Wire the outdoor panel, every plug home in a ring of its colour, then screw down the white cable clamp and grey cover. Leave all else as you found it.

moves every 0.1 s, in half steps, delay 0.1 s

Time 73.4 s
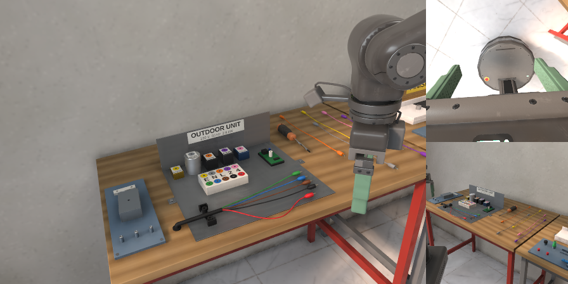C528 R556588361500600500545500589110e625475334

hold
B503501500
B512503500
R500500500 B525505500
R496502501 B538507500
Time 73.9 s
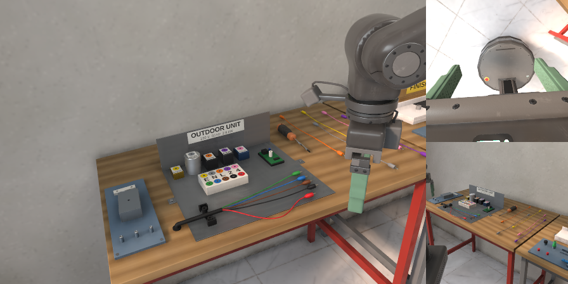C528 R553588361500600500545500589110e624475334

B548509500
B556511499
B561512499
B563513500
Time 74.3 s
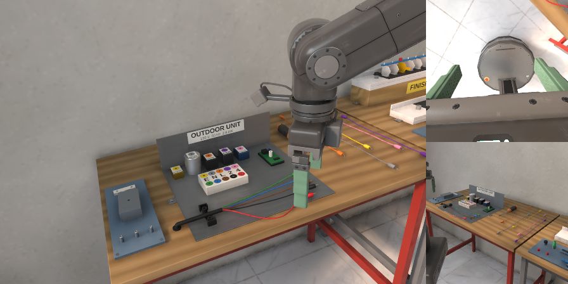C528 R532588368500600500545500589110e605475340

B563513500
B560513500
B555511500
B548510500
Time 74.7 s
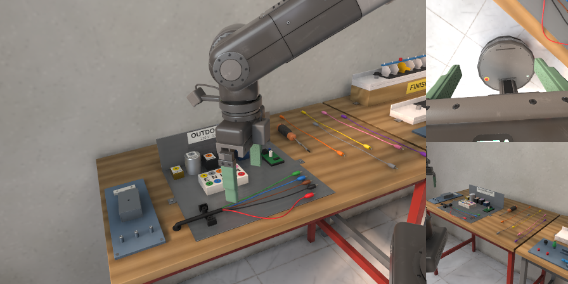C528 R508589374500600500545500589110e578475347

B539508499
B527505500
B514502500
hold
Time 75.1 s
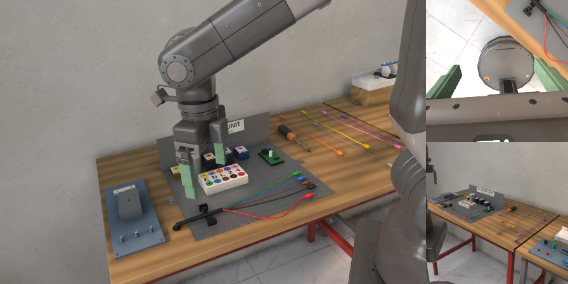C528 R490589379501600500545500589110e561475351

hold
hold
hold
hold
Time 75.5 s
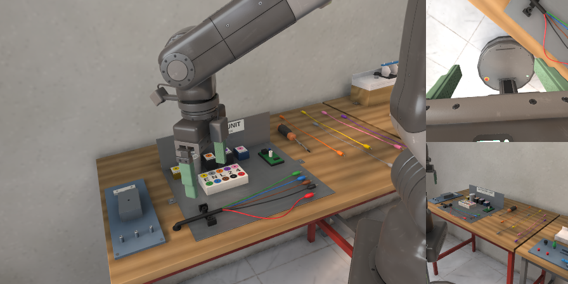C528 R491588379500600500545500589110e560475352

hold
hold
R513506513503498497500
R528514531506494491500
R545524555511490486500
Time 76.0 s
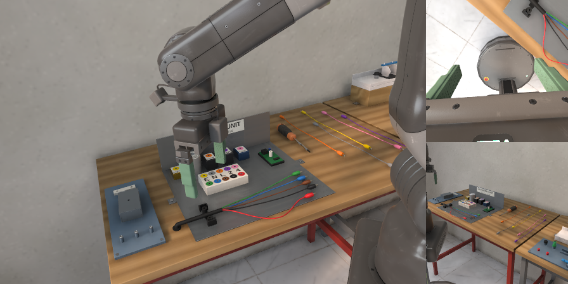C528 R491589380501600501544499590110e560475352

R561530575515486481500
R573536586514482476500
R578540591512480474500
R579542594513480472500
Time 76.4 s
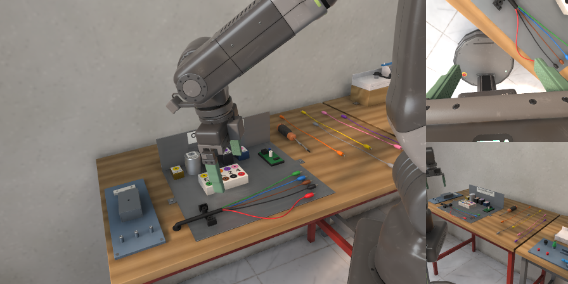C528 R503595394514599510534486593110e556476355

R581542594511480472500
R581540594507478471500
R579540596503478470500
R579540596501476467500
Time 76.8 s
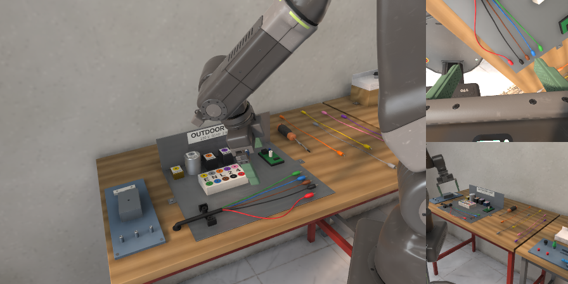C528 R518603412529594518518476595110e547480365

R581542594499476469479
R579542594495476470500
R577540593493476470460
R573542586489476469460
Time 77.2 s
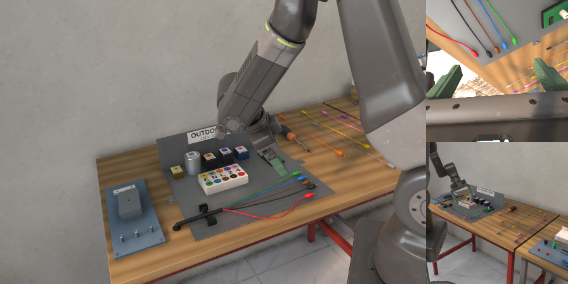C528 R537613435548585524493477597098e539487381

R563548574486476470460
R544552551486478472461
R524554528485478476500
R510544510488482481500
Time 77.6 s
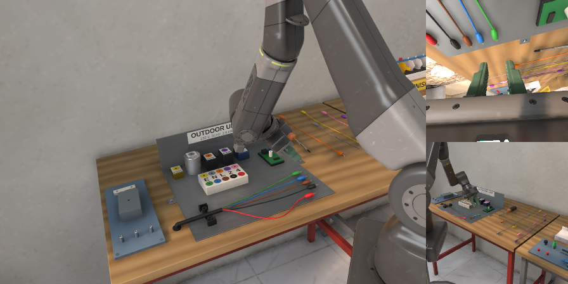C528 R550623450561575524474491596019e533498399

R504530501492490488500
R500514498497496495500
hold
hold
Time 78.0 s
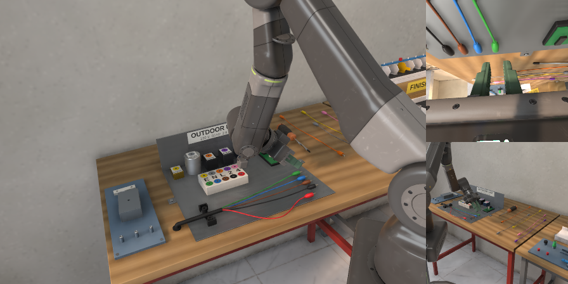C528 R551631452566571525465500594019e528505405

hold
hold
hold
R503496497
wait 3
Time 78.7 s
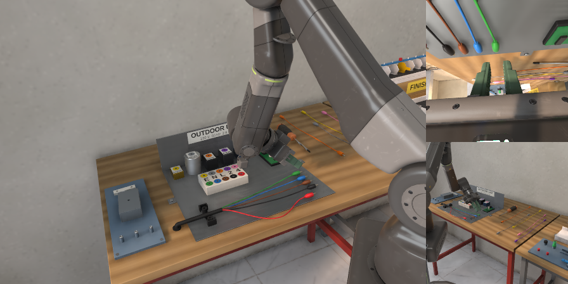C528 R551630452566571525465500594019e528505405

R500516498501498494500
R500532498502498490500
R500536498
R500528498
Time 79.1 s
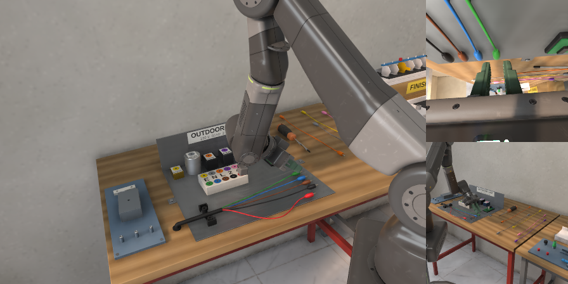C528 R551635451569568526464501593019e525509407

R502518498
R500510498
R500504498
hold
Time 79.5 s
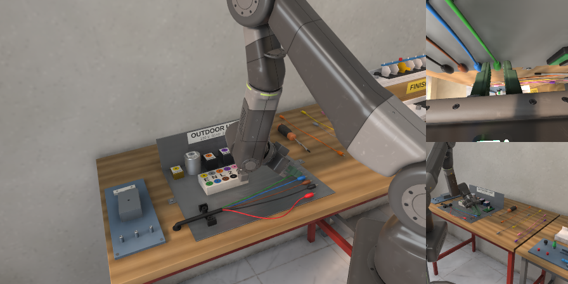C528 R551639451569568526464501593019e523513409

hold
R500502498500500500481
hold
hold
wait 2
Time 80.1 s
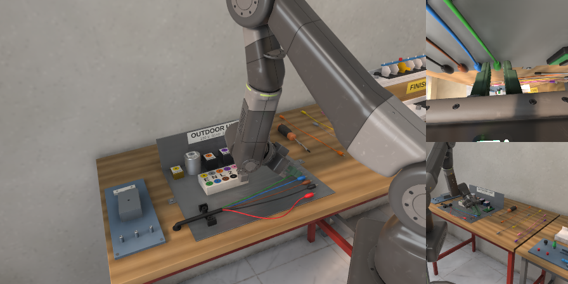C528 R551639452569567527464500593011e523513410

hold
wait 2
R501490496
R499478496498502502500
R482462496493506505500
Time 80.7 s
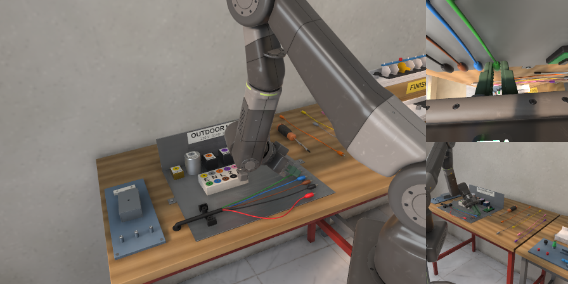C528 R551637451569568526464501593011e523513409

R461456493483510511500
R433458489469518520500
R409464484459522528500
R393468482454522539500
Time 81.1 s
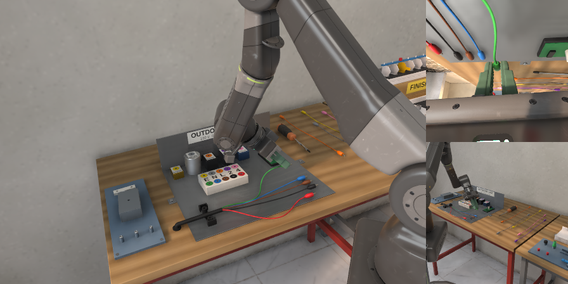C528 R540629450563578508473513595011e526506404

R388470481454520549500
R388470479460518559500
R390470479467514564500
R390470479474510570500
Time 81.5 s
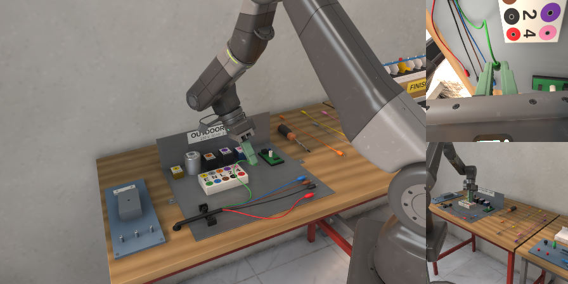C528 R519624447535591478477531592011e529503403

R394472480481510574500
R401478477492510578500
R413486478500510580500
R438506482507508576500
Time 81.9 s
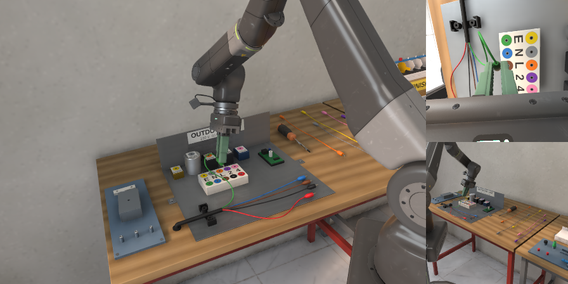C528 R494618442476590465464526590011e536499403

R464524488513508569500
R489538493513510550500
R502540498510508529500
R507532497505504513500
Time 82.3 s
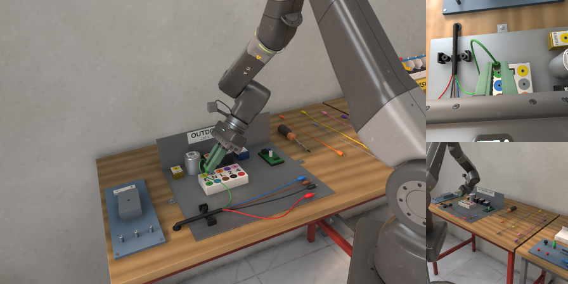C528 R487623440438574474464502593011e542499407

R505520495501500504500
R503508497
hold
hold
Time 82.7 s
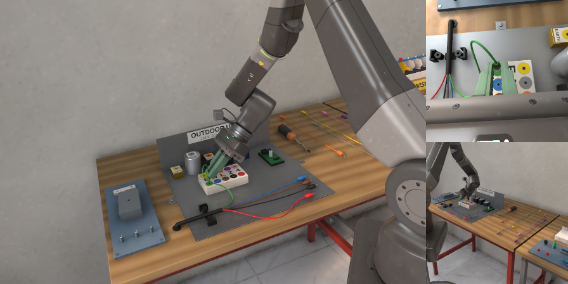C528 R487627440435572475464500593011e542502411

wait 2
R501500496
R501504496
R501508496
R500510498
R500510498
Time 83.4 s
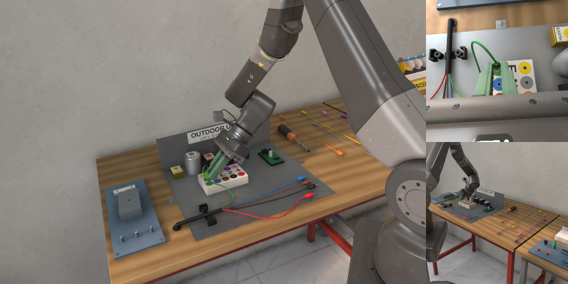C528 R487628440435572475464500593011e541503412

R500510498
R503510497
R501512496
R501514496
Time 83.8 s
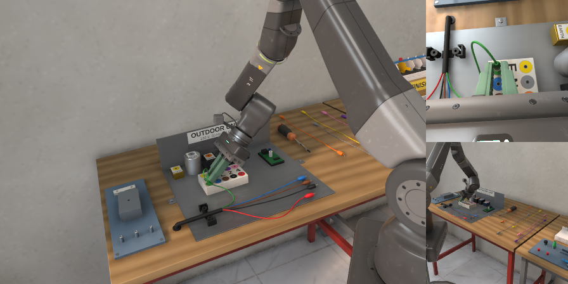C528 R487630440435572475464499593011e541504413

R501516496
R501516496
R501516496
hold
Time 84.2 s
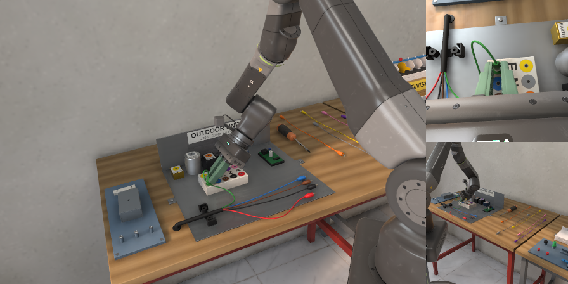C528 R487631440434571475464499593011e540505414

hold
R501508496
R502502498501500496510
R502500498501500496508
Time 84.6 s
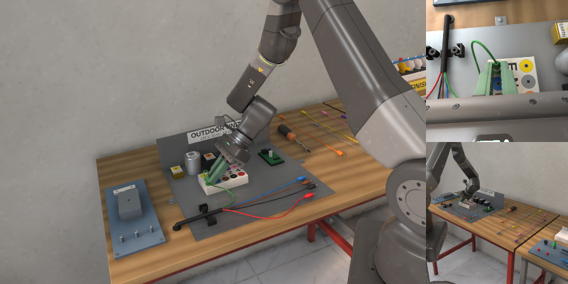C528 R487631440434571475464499593011e540505414

hold
hold
hold
R501498496
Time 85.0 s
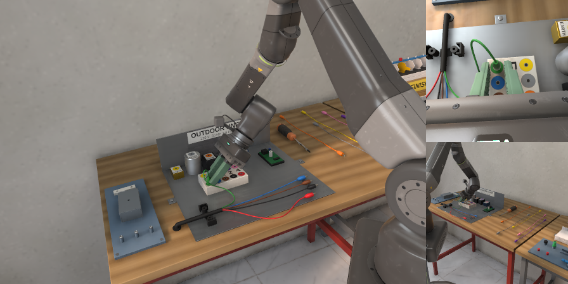C528 R487632440435572475464500593019e540505414

R501496496
R506490499
R514482503500500498500
R523466507498498491500
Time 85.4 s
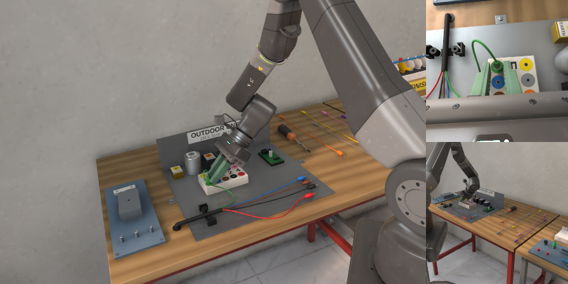C528 R488630440435572475464500593019e541505413

R531452507492496480500
R544444506488494460500
R560446505485492441500
R585464507488492427500
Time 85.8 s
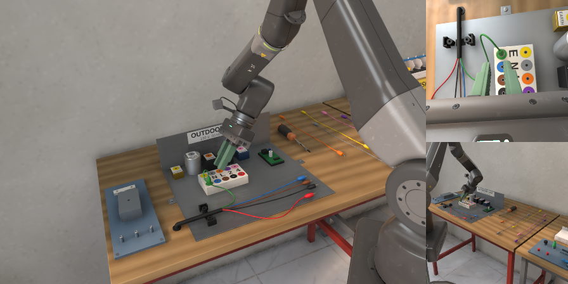C528 R496620442453582468462514592019e543499407

R607486506495492421500
R624500506506492419500
R630506505514490421500
R633510503523488427500
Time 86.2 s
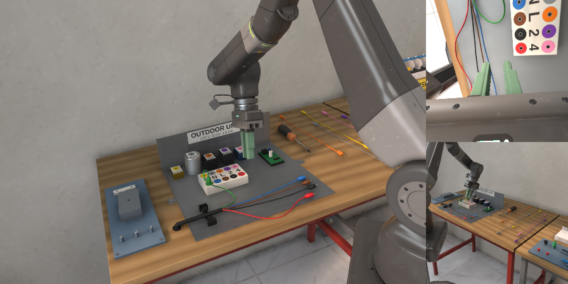C528 R519618444505594466472534590019e541497403

R631512501530486433500
R623516501538482441500
R606522504545478449500
R574534500548474460500
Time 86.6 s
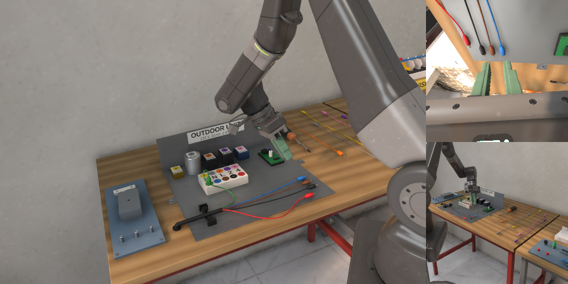C528 R546621445550586491476524594019e538496400

R542544497546474469500
R517542496535478481500
R505532497523484491500
R500518498511492496500
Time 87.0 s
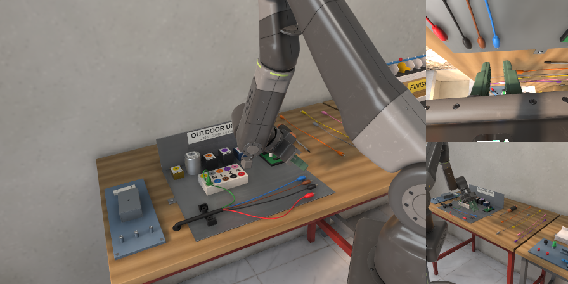C528 R553629445565572524463503593019e530501401

hold
hold
R503498497
R502500498500498500500
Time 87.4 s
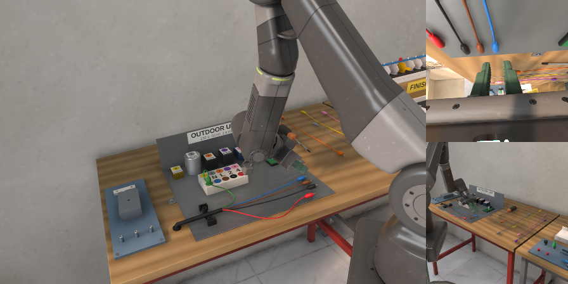C528 R553631445565571527461500592019e528503402

R502514500
R502528500502498500500
R502534500502498500500
R500528498500498500500
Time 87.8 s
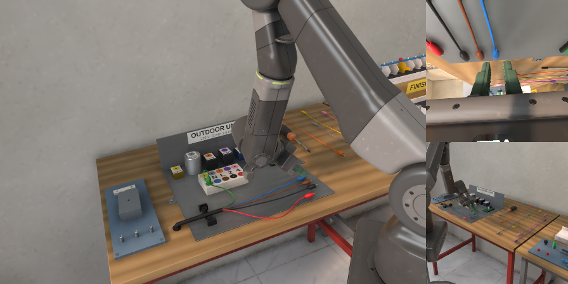C528 R553635445565571529460500592019e527506404

R500518498
R500514498500500502482
hold
R500500498
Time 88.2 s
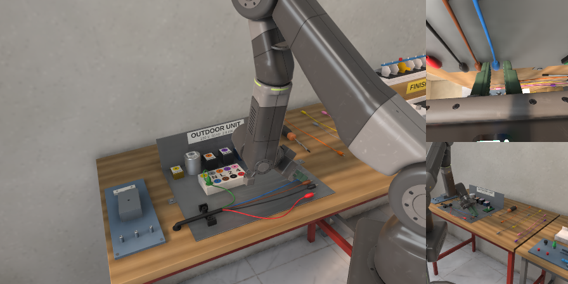C528 R553639445565571529460500591019e525509407

hold
hold
hold
hold
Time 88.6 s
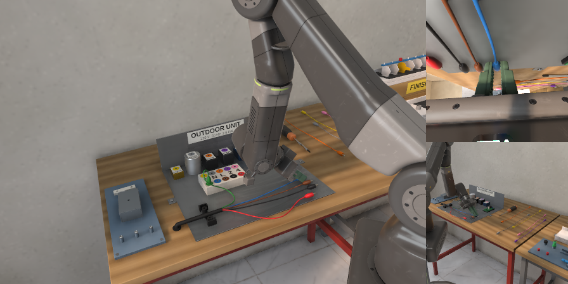C528 R553639445564571529460500591011e525509407

hold
hold
hold
hold
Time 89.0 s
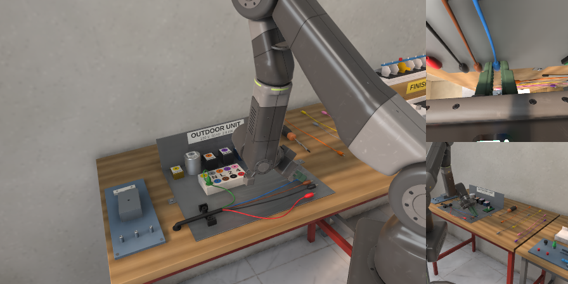C528 R553639445564571529460500591011e525509407

R500490498
R498478498
R484464498493506503500
R466456498484512507500
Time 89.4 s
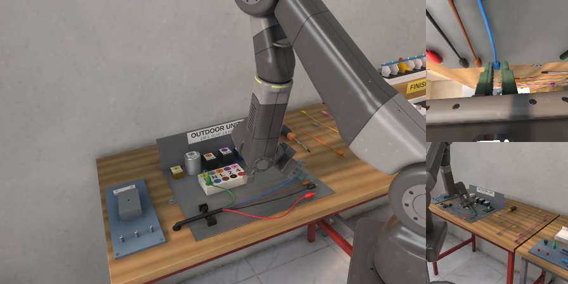C528 R553637445564571529460500591011e525508406

R437458498471520512500
R413464497460526522500
R395470494454526533500
R391472492453524543500
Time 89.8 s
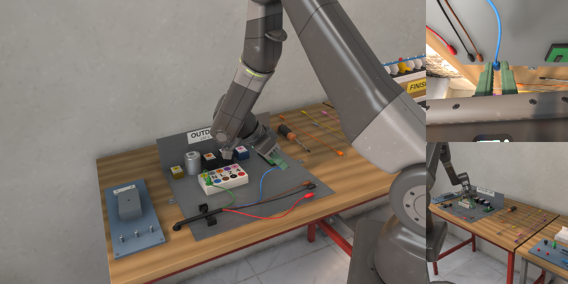C528 R538627445557582501473518595011e528503401

R393472492457522554500
R395470494463518563500
R395468494471514571500
R399470493481512576500
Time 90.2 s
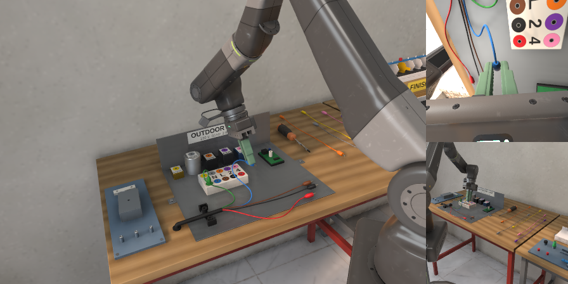C528 R514621444518593469474535590011e532501403

R408478491492512580500
R420488492501510584500
R445506491509510580500
R473526494515510571500
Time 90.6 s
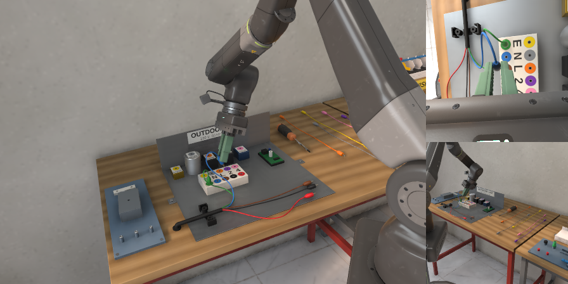C528 R495618442461585465463520591011e540498404

R493538496515510551500
R504540499510508529500
R507532497505504513500
R505520495
